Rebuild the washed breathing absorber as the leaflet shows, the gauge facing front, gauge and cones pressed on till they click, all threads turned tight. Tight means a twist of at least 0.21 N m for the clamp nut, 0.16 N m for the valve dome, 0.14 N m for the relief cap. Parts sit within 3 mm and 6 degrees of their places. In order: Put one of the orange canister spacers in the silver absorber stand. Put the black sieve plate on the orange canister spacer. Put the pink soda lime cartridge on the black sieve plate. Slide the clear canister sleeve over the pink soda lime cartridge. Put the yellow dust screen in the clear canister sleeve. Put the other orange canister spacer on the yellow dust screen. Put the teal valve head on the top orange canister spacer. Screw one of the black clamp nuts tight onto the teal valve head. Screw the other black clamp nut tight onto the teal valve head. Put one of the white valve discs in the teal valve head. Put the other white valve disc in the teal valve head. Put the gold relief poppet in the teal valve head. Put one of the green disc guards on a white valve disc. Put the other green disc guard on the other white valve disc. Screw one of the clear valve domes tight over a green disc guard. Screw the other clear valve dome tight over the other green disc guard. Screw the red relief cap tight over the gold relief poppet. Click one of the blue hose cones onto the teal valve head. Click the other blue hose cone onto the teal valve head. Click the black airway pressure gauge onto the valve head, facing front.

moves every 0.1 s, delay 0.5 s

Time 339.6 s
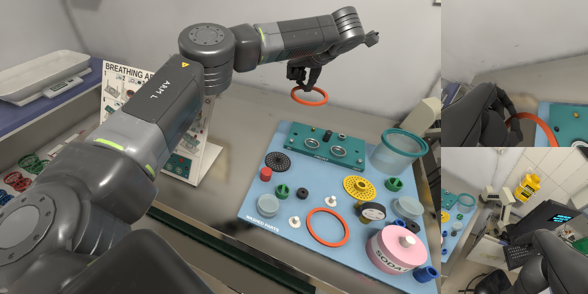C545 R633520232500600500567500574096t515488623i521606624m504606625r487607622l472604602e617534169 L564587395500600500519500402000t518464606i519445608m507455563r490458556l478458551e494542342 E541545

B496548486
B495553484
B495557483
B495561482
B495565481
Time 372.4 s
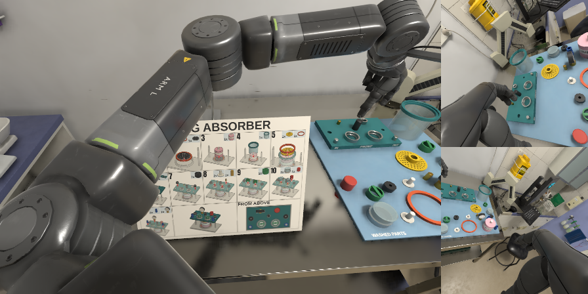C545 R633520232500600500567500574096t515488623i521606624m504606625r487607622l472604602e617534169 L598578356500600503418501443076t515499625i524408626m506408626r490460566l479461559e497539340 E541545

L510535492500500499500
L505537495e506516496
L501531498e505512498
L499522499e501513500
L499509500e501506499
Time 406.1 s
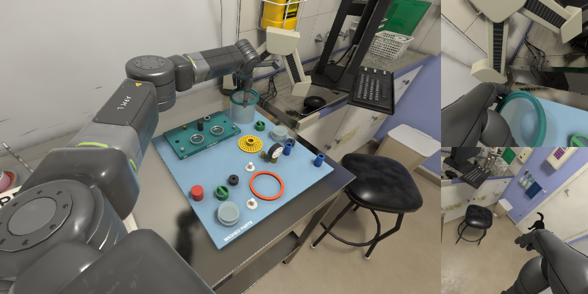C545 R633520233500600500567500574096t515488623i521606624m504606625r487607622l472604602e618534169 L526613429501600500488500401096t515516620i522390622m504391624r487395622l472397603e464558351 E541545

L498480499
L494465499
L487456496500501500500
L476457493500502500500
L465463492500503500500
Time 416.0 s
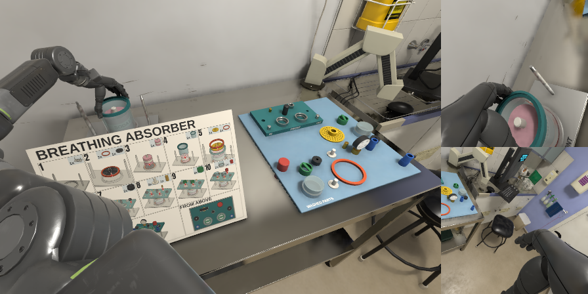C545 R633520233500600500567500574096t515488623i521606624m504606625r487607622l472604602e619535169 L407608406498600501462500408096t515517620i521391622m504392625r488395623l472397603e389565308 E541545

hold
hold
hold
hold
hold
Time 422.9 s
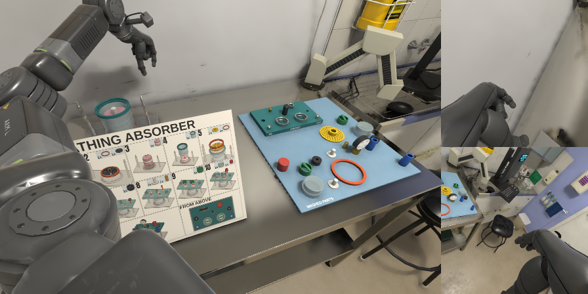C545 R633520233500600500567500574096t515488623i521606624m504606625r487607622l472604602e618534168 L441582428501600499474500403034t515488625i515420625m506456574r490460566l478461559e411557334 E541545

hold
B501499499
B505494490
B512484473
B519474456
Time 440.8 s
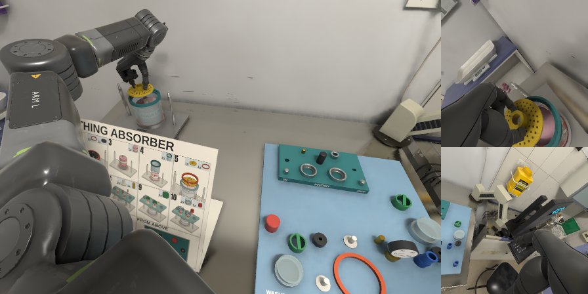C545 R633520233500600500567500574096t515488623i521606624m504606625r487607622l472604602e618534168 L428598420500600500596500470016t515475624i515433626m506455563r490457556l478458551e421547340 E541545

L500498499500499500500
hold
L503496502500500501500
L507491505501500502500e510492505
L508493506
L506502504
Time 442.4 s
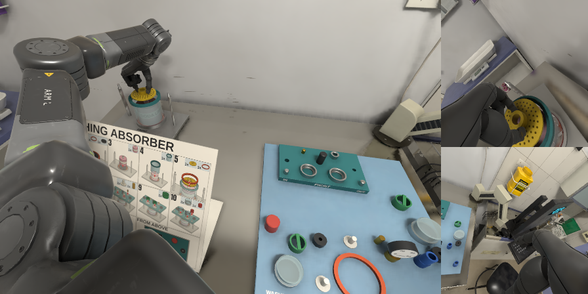C545 R633520233500600500567500574096t515488623i521606624m504606625r487607622l472604602e618534168 L429602423498600501596502471016t515475624i515433626m506455563r490457556l478458551e424547342 E541545

L501498499
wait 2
L500501499
L500503499499500500500
L499504499
L500504500499500500500
L500504500
L500504499
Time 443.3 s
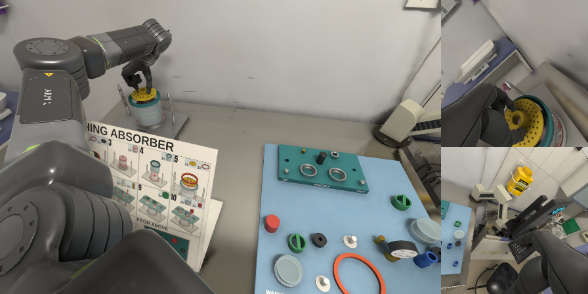C545 R633520233500600500567500574096t515488623i521606624m504606625r487607622l472604602e618534168 L430602423498600501596502471016t515475624i516434625m506455563r490457556l478458551e424547342 E541545

L500504499
L500504499
L500504499
L500504499
L500504499
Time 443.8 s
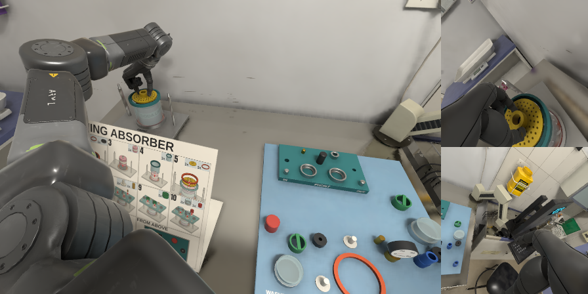C545 R633520233500600500567500574096t515488623i521606624m504606625r487607622l472604602e618534168 L430605423498600499596501471016t515475624i516434625m506455563r490457556l478458551e425547342 E541545

L500504499
L500504499
L501504499
L500498499
L500498499
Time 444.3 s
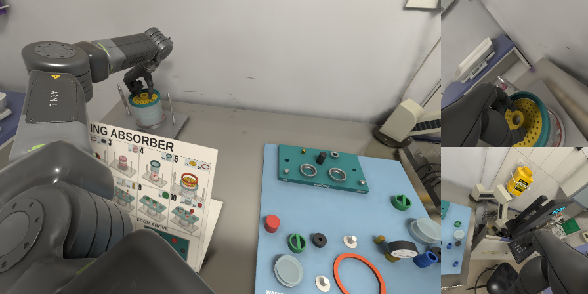C545 R633520233500600500567500574096t515488623i521606624m504606625r487607622l472604602e618534168 L429608423498600499596501471016t515475624i516434625m506455563r490457556l478458551e426548343 E541545

hold
hold
hold
hold
Lt503489498i501511497
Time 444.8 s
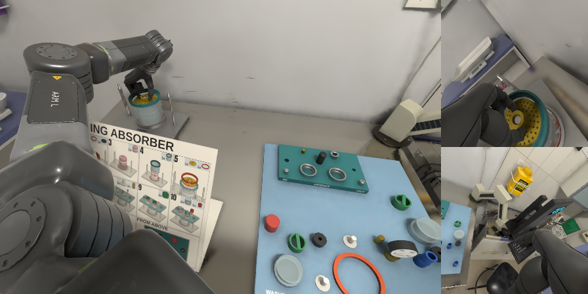C545 R633520233500600500567500574096t515488623i521606624m504606625r487607622l472604602e618534168 L429609423498600499596501471016t515475624i516433625m506455563r490457556l478458551e426549343 E541545

L501500500t503480495i502519494m500500501r500501501
L501503500t504470489i504529488
L501505499t504469489i505530488
L500507499t504469489i503531487r500499499
L500509500t505470489i498531486
L499511500499501500500t507470489m500500499
L499513499
L499514498
L498515499
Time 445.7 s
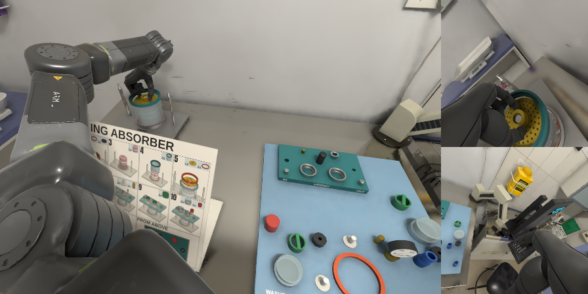C545 R633520233500600500567500574096t515488623i521606624m504606625r487607622l472604602e618534169 L429610423498600500596501471013t515473624i522434626m506455563r490458557l478458551e426549343 E541545

L498515500t503469488i503530487
L499501502500500500500
L499501501499500500500
hold
Lt509470489i499530487
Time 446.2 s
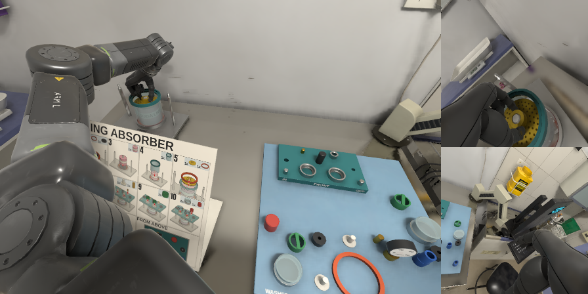C545 R633520233500600500567500574096t515488623i521606624m504606625r487607622l472604602e618534169 L430611424498600500595502470014t515473624i517434625m506455563r490457556l478458551e426550344 E541545

hold
hold
hold
Lt510469489i504530488
L500499500
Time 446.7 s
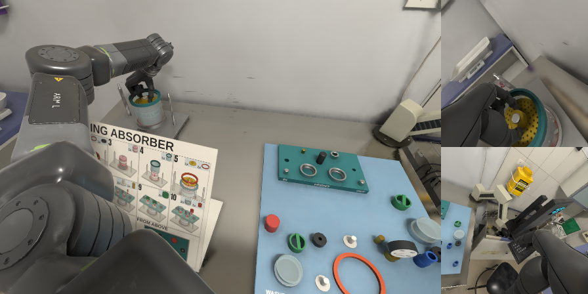C545 R633520233500600500567500574096t515488623i521606624m504606625r487607622l472604602e618534168 L430612423499600500596501471013t511473624i522434625m506455562r490457556l478458551e426550343 E541545

hold
hold
hold
hold
hold
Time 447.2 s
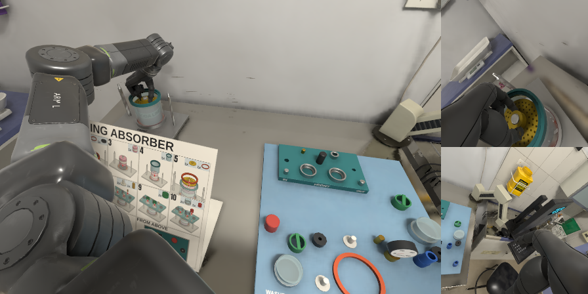C545 R633520233500600500567500574096t515488623i521606624m504606625r487607622l472604602e618534168 L430612423499600500595501470013t512473624i516434625m506455562r490457556l478458551e426550343 E541545

Lt504469488
hold
Lt503473490i504526490
L500500499t501488497i501511497
L499500498t500501500i501500500
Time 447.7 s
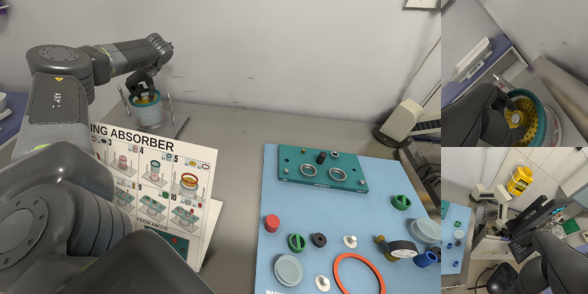C545 R633520233500600500567500574096t515488623i521606624m504606625r487607622l472604602e618534168 L430612423499600500595501470014t516473624i515434625m506455562r490457556l478458551e426550343 E541545

L499496498i500499500
L499490498t500502500i500499500
L500481499t500501500i500498500
L500475499500500499500t500504500i500496500m500500501r500500501
L500478499t500507500i500494500m500501505r500500503l500500503
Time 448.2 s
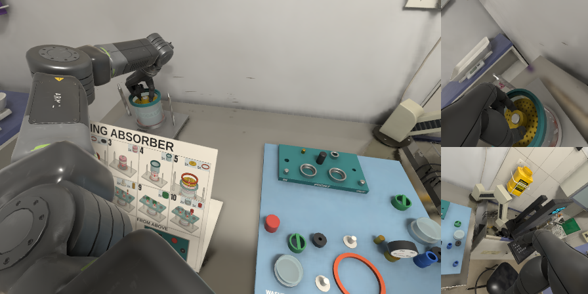C545 R633520233500600500567500574096t515488623i521606624m504606625r487607622l472604602e618534168 L430612423499600500595501470014t515474624i515433625m506455562r490457556l478458551e426550343 E541545

L500484499t500505500m500502507r500502506l501502505
L500491499m500502508r500504505l500501503
Lm500500506r500502505l501502505
Lm500499504r500501504
Lm500499503
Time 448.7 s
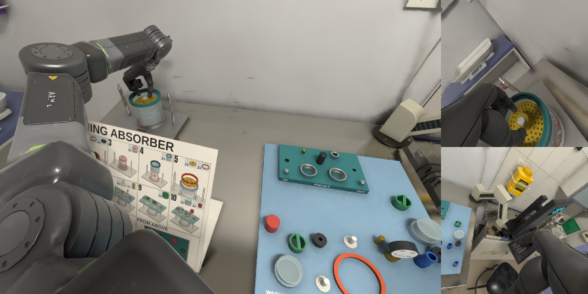C545 R633520233500600500567500574096t515488623i521606624m504606625r487607622l472604602e618534168 L429605423499600500596500470019t515477624i515430626m506455563r490457556l478458551e425548342 E541545

hold
Lt500501501i500497501
Lt500510501i500488501
Lt500521501i500477500
Lt500526498i501474497r500500501l500500501
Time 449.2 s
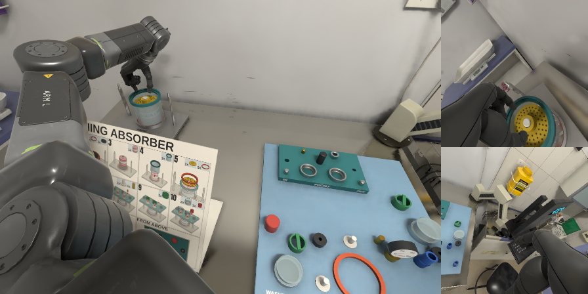C545 R633520233500600500567500574096t515488623i521606624m504606625r487607622l472604602e618534168 L429601423500600499596500470026t515482624i515425625m506457572r490460564l479461558e424548342 E541545

Lt500521497
hold
hold
hold
hold
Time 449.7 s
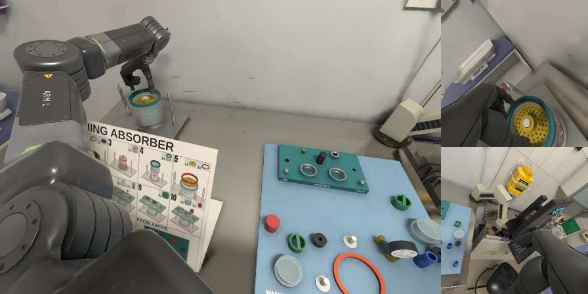C545 R633520233500600500567500574096t515488623i521606624m504606625r487607622l472604602e618534168 L429601423500600499596500470050t515497626i515408627m506456574r490460565l479461559e424548342 E541545

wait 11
L503489498t500497501i499509502
L507482495500501500500t500492501i499515501
L518485487500508499500t500489501i500517495
L528494479500514500500t500489501i500514490
L533500475500517500500t500490498i501512484
L535503474500518500500t500489492i501511488
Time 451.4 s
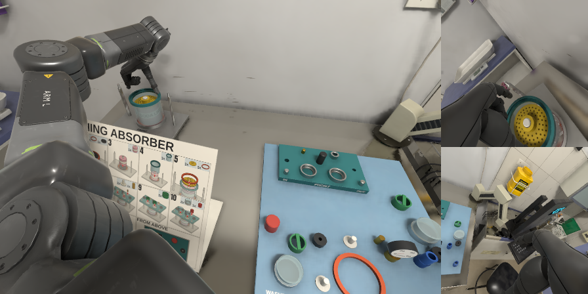C545 R633520233500600500567500574096t515488623i521606624m504606625r487607622l472604602e618534168 L429601423500600499596500470072t515513623i516395623m506456574r490460566l479461559e424548342 E541545

L536504474500519500500t500488485i501510493e487502491
L536504474500519500500t500489484i501510498
L536503474499518499500t500489489i501510500
L536504474499518499500t501489495i501505500
L536504474500519500500t501490499i500504500
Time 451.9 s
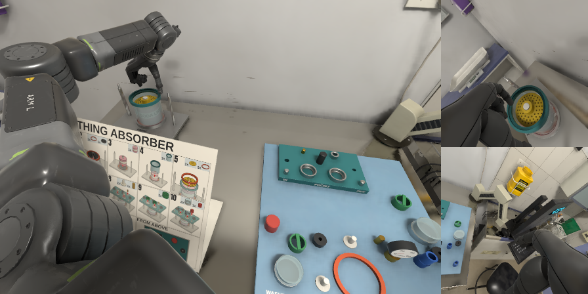C545 R633520233500600500567500574096t515488623i521606624m504606625r487607622l472604602e618534168 L440597415500600500589500455046t515499624i515419615m506456574r490460566l479461559e418548338 E541545

L535504474500519500500t501490500i500502500
L535503475499518499500t500501500i500503499
L535504475499518499500t500498498i501508497m500500498r500500498l500500498
L535504474500519500500t501500500i500501500m499500500r499500500l501500500e506495503
L536504474500519500500t501497500m500500501r500500501
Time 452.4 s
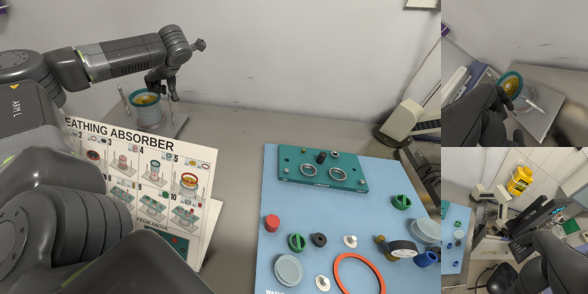C545 R633520233500600500567500574096t515488623i521606624m504606625r487607622l472604602e618534168 L459599401500600500568500427020t516480607i517434608m506456574r490460566l479461559e413549335 E541545

L536503475500518499500i500499501m500500501r500500501l500500501
L535504475499518499500t500498500i500498500
L535504475500518500500
L535504474500519500500
L535504474500519499500
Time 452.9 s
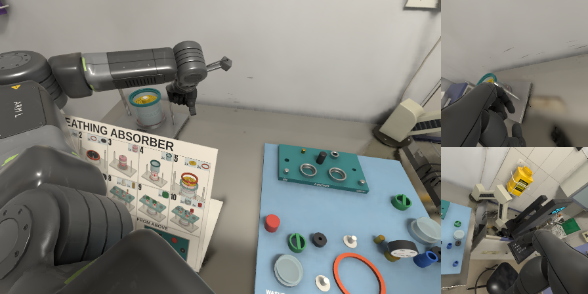C545 R633520233500600500567500574096t515488623i521606624m504606625r487607622l472604602e618534168 L478601387499600500539500408010t517473606i518440606m506457573r490460565l479461558e413549336 E541545

L535504474499518499500e516491508
L534504474499518500500
L534503474500518500500
L534504473500518499500
L533504472500518499500
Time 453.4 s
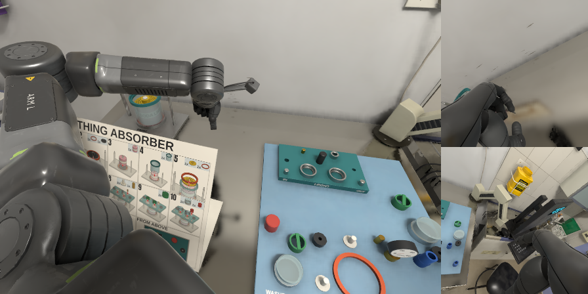C545 R633520233500600500567500574096t515488623i521606624m504606625r487607622l472604602e618534168 L497604373499600501505501400009t518471606i518436607m506457574r490460566l478461559e419547340 E541545

L532504472500519500500e524493508
L532503472500519500500e527491507
L532503472500518499500
L531504471500518499500
L531504470500519500500
